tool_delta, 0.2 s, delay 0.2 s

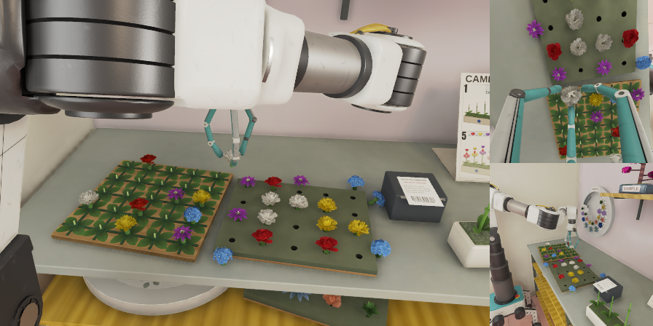R -28 475 820, 0 100 0, -76 0 -65, 46, tips 0 -29 199, 26 15 199, -26 15 199. Base. Camera 604, 0 52 86, 100 -1 0

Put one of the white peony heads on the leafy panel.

R424491495500500500497t500501500i499499499m502499499 B500500500
